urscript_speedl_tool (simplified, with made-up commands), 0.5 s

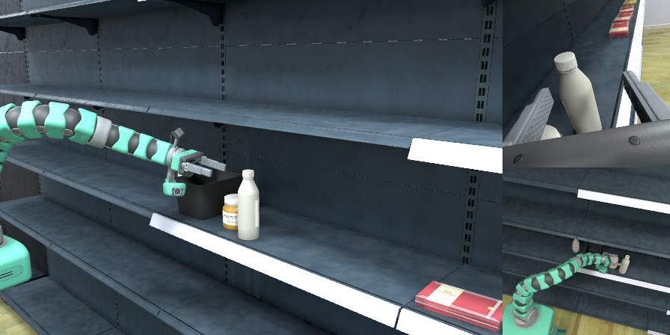R -111 328 1437, 89 20 -40, -41 -2 -91, 80. Camera 541, 0 22 98, 100 0 0

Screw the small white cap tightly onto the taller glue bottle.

halt
